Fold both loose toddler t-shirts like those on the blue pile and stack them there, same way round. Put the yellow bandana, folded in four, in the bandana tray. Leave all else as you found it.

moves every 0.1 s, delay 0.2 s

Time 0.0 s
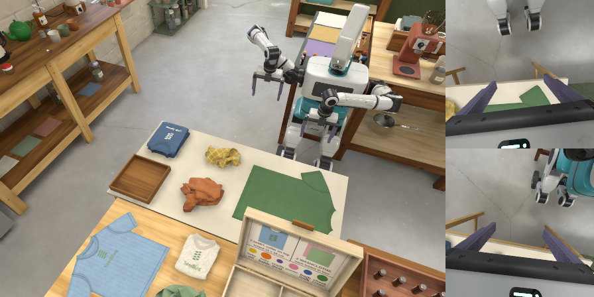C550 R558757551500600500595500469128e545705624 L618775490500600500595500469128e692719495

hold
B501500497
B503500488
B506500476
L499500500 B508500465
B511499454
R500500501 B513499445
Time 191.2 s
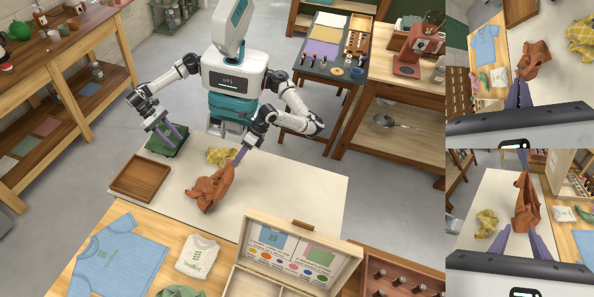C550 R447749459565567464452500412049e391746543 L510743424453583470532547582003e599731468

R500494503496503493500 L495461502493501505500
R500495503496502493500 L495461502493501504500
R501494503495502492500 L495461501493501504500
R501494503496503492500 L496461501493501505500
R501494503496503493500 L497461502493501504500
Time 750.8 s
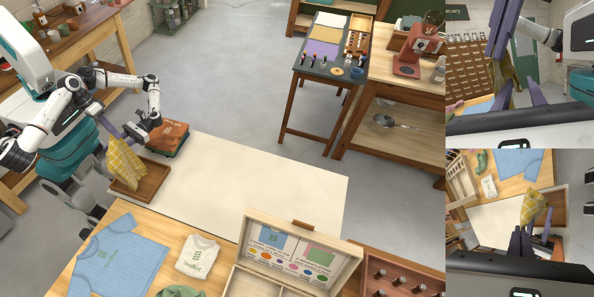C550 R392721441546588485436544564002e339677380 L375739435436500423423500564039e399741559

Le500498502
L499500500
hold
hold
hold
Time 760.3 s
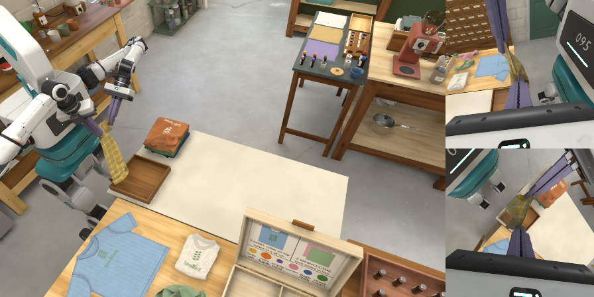C550 R372717442518597517595479521002e324675369 L372727466472563428407500537002e386702588

R493501502504513504500 L501495508511501495500
R492501502504513504500 L501495508512500494500e503477485
R491501502504513504500 L501494508513500493500
R490501503503513504500 L500493507514500492500
R491502504502512504500 L500492507514500492500
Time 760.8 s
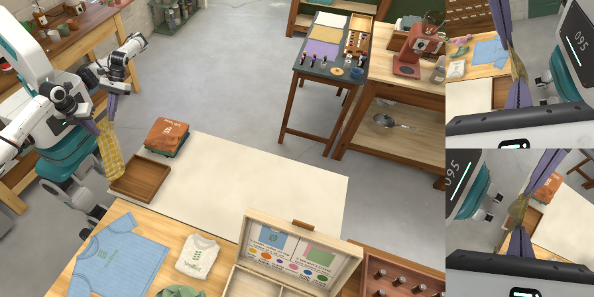C550 R368718444516596522599485493002e322674367 L373724470478579443407501537002e389692580

R491502505502512504500 L500492507514500492500
R491502505503512503500e492494501 L500493507513500493500
R492502504502510503500 L499494505511500494500
R494501503501507502500 L499495503508499495500
R497501502
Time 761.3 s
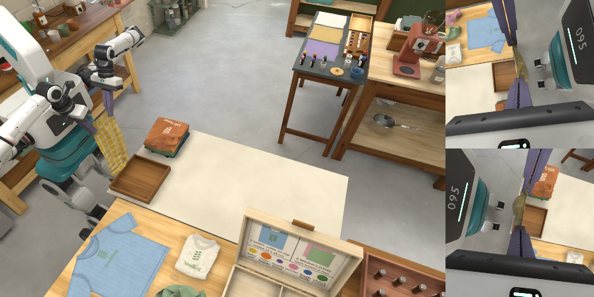C550 R364719447515596524595493469002e319672367 L373720473490593465407504537002e390679568

hold
L500500501
hold
hold
hold
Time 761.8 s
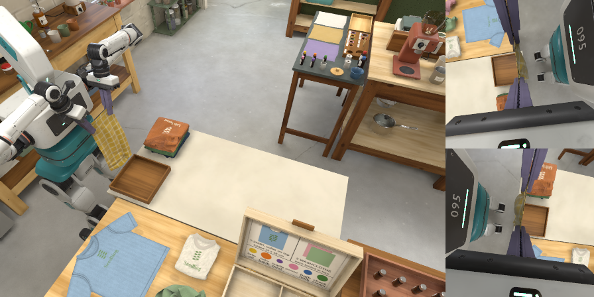C550 R362719448515596524593495463002e318671367 L373719474495596472407506537002e389675564

hold
hold
hold
hold
hold
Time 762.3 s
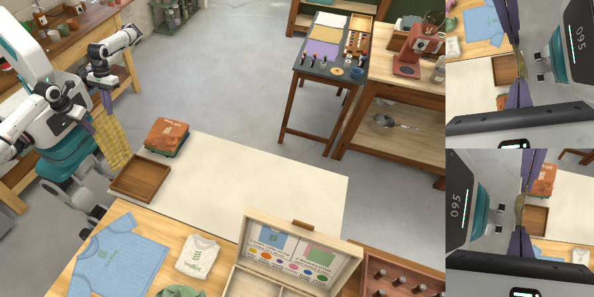C550 R362719448515596524593495464002e318671367 L373719474495596472407506537002e389675565

hold
hold
hold
hold
R496500500 L496500501501500500500
R491500501500500501500 L492500502
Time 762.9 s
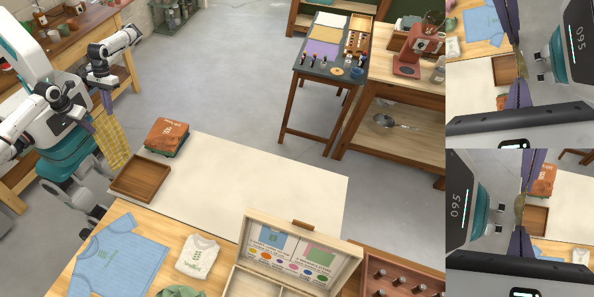C550 R362719448515596524593495464002e318671367 L373719474495596472407506537002e389675565

R486500502 L487501503501501500500
R483502502500500502500 L484502504501500501500e496494501
R482503503 L483503504501500501500e495493501
R482505503499500502500 L483505504502500501500
R484508502499500502500 L485508504502500501500
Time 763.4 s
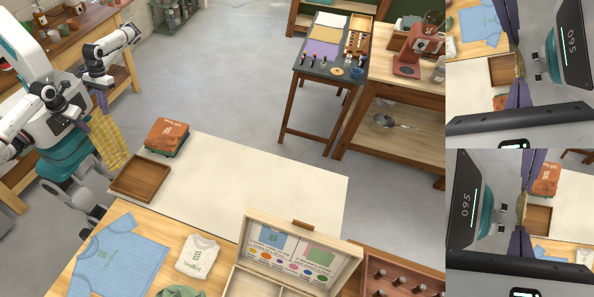C550 R356720449513596524593497464002e316671367 L366720475494596473407505537002e388673564

R487511502499500502500 L488511503502500502500
R493514501 L493515502
R497517500500500501500 L497517501
R500518499 L500518501
R500519499 L500519501
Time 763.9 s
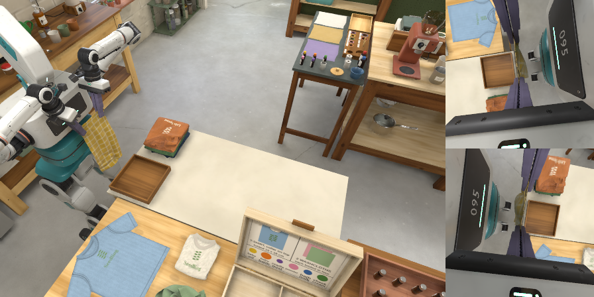C550 R350725450511597522593498464002e315671366 L360724477492597476407502537002e388672564

R500519499 L500519501
R500519499e501504498 L501518501
R500519500e501503499 L501518500
R500518499 L501519500
R500518499 L500519501e502503500
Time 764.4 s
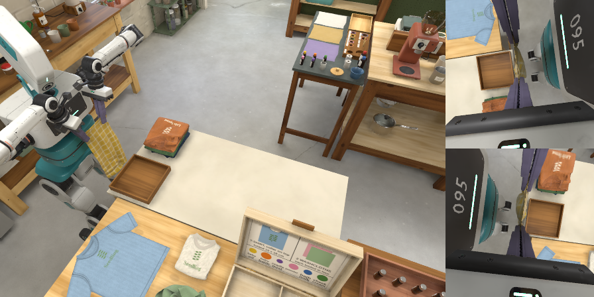C550 R350736450510597523593499463002e317674364 L360735477492597476407502537002e390675564

R500519499 L500519501
R499519500 L500518501
R500519500 L501519501
R501519499 L502518500500500499500
R502519498499500499500 L503518499
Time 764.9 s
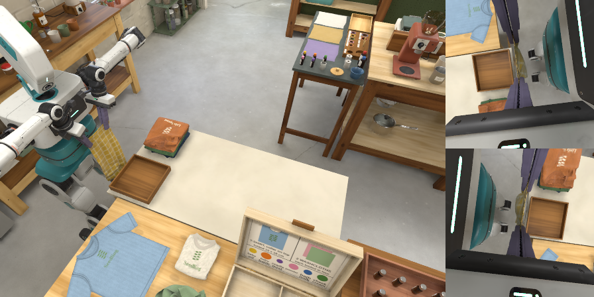C550 R349745450510597523593499464002e318677364 L360744477492597476407502537002e392678563

R505517497 L506517498499500498500
R509515496499500498500 L509516497499500498500
R513513494 L512513496499500498500
R514511493499501498500 L515511495500500498500
R515510493499501498500 L516510494500500498500e503503499
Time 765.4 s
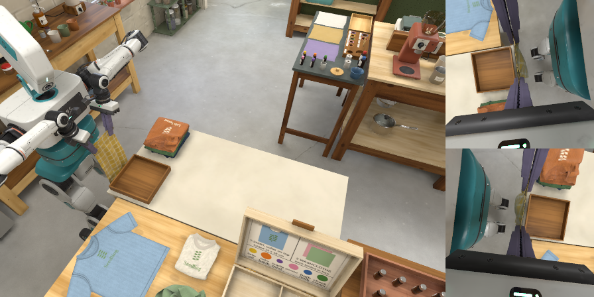C550 R353755449513597522593496464002e321680363 L363754476495597475407504537002e394681562

R515510493499500498500e501503500 L516510494499500498500e502502498
R516509493499500498500 L516509494499500498500
R516508492499500498500 L516508494499500498500
R516508492499500498500 L517508494499500497500
R517508492498500497500 L517508494499500496500
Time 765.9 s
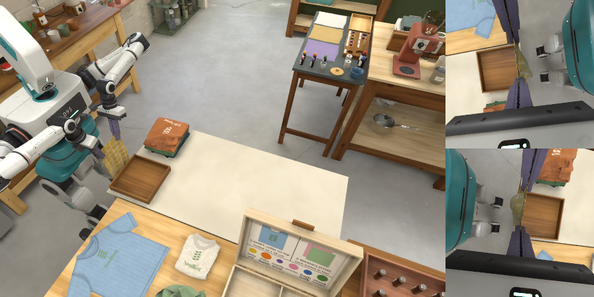C550 R361760446516597521593493463002e323683363 L371759472497596474408508537002e396684561

R517507492498500496500 L517507494499500496500
R517506493498500497500 L518506494499500497500
R518506492499500497500 L518506493499500497500
R518506492499500497500 L518506493499500497500
R517505492498500497500 L518505493499499497500
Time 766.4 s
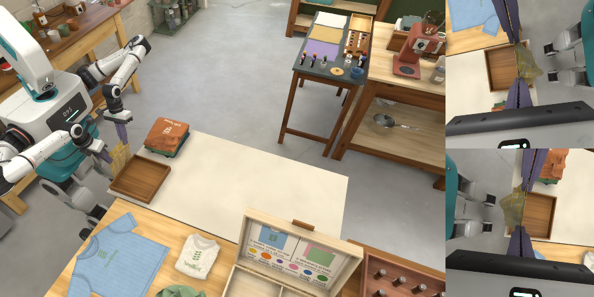C550 R370763442521596518592487464002e325686362 L380763469503596471408514537002e398686560

R517505492498501497500 L518505494499499497500
R517505492499500497500e502501501 L518505494499500496500e501501498
R518506492499500496500 L518505493499500496500e501500497
R517506492498500496500 L518506494499500497500e502502498
R517506492498500497500 L517506494499500497500
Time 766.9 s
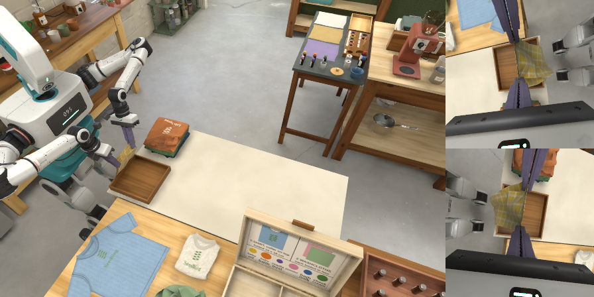C550 R379766438526595517591481464002e326688362 L390766465508595470409520537002e399688558

R517506493498500497500 L517506494498500497500
R517507492499501497500 L518507494499500497500
R517506492499500497500 L518507494499500497500
R517506492499500497500 L517507493499500496500
R516507492498500497500 L517507494499500496500
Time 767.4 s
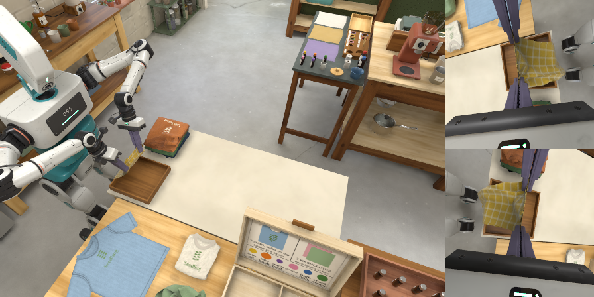C550 R388770435531594515590475464002e328690363 L399769461513594468410525536002e401690556

R516507493498500497500 L517506494499500497500
R513506494499500497500 L514505495499500498500
R510504495 L510504497499500498500
R505502497 L505503499
L503501500
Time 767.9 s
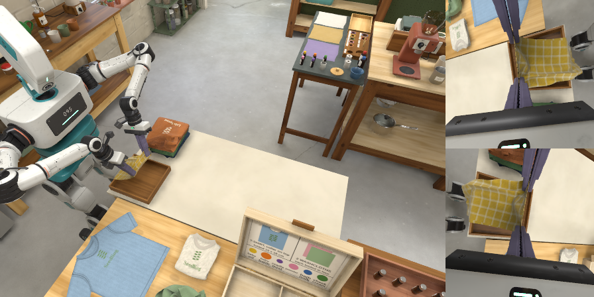C550 R396773432536592513589470465002e330692363 L407772458517592466412530536002e402693554

hold
hold
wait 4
R503501498499501499500 L503501500500499499500
R506503497 L506503498
R509505496499500499500 L510505497499500498500
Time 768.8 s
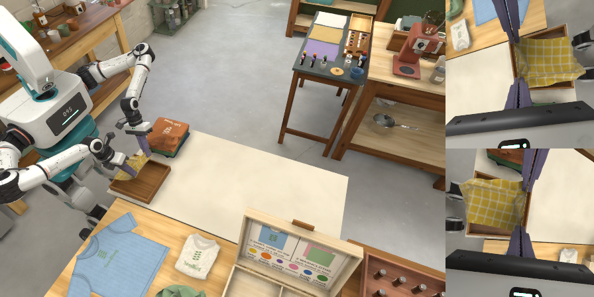C550 R397773431536592513589470465002e330693363 L408773458518592465412531536002e402693554

R512506494499500498500 L512506496
R512506494499500498500 L513506495499500498500e501501496
R512506494499500498500e503501502 L513506495499500498500
R513505494499500497500 L514505495499500497500
R514504494499500497500 L514505496
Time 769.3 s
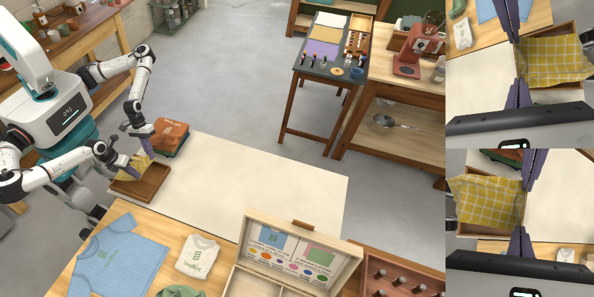C550 R401775430539592511588467465002e332695364 L412775456520591464412533535002e403695552

R513505493499500498500 L513505495499500498500
R513505493499500498500 L514504495499500497500
R514504494499500498500 L514504495
R514504494499500497500 L514504495499499498500
R513503494499501497500 L514504495499499497500
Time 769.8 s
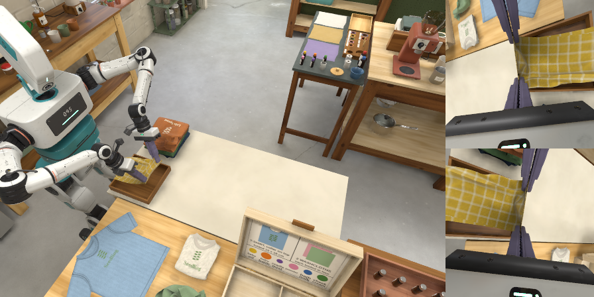C550 R409778427542590510587463466002e334696364 L419778453524590463414537535002e404697550

R513503494499501498500 L514503495499500497500
R514503494499500498500 L514503495499500497500
R514502494499500497500 L514502495
R511501495 L512501496499500498500
R508501496499500499500 L508501497
